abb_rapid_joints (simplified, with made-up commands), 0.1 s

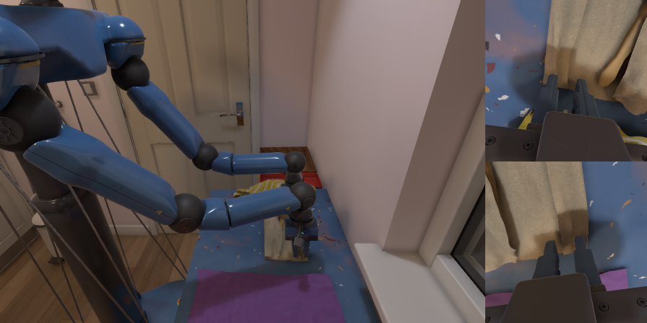R joints -19 35 57 -1 -90 -69, 614 -34 848, 3 0 -100, 100 -4 3, 22. L joints -6 30 66 0 -94 -83, 617 158 847, 3 0 -100, -100 -2 -3, 22. Torso joints 708. Base. Camera 494 -612 1504, -7 87 -48, 100 6 -5
T_ROB_R: MoveAbsJ [-19.0,35.1,57.0,-0.7,-90.2,-68.9], v10, fine, tool0;
T_ROB_R: g_MoveTo 22.0;
T_ROB_L: MoveAbsJ [-6.3,29.9,65.6,-0.4,-93.6,-82.6], v10, fine, tool0;
T_ROB_L: g_MoveTo 21.6;
Set_torso [708.4];
Set_base [0.0,0.0,0.0];

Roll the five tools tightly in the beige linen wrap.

T_ROB_R: MoveAbsJ [-19.0,35.2,55.5,-0.6,-88.8,-68.8], v60, fine, tool0;
T_ROB_L: MoveAbsJ [-6.4,30.2,64.0,-0.4,-92.2,-82.5], v80, fine, tool0;
Set_base [0.1,0.0,0.0];
